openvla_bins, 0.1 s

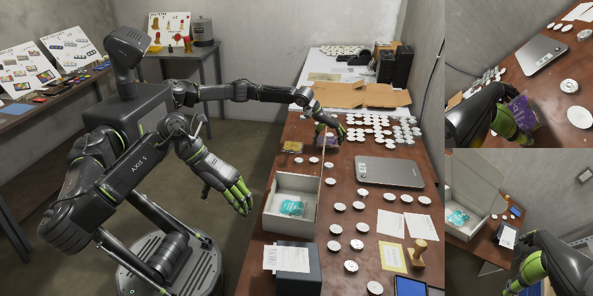R 8 128 772, 8 84 54, 92 15 -37, 96, tips 15 -12 123, 21 106 124, 4 106 125, -13 107 122, -28 104 102. L 440 -28 1312, 10 84 53, -97 -4 25, 85, tips 15 6 124, 21 -94 125, 4 -95 125, -13 -93 121, -27 -92 108. Base. Camera 761, -8 -84 -54

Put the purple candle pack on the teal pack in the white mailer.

128 128 128 128 128 128 255 128 128 128 128 128 128 128 128 128 128 128 128 128 128 128 127 116 120 128 128 128 185 128 128 128 128 128 128 128 128 128 128 128 128 128 128 128 128 128 128
